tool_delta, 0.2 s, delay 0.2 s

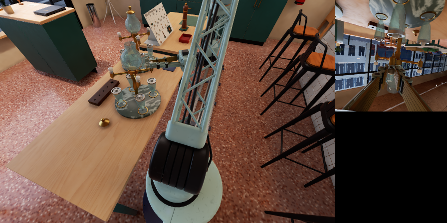R -82 463 733, -98 0 -18, 18 -2 -98, 22. Base. Camera 728, 0 78 62, 100 0 0

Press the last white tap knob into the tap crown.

R501501505499505500488 B500500500
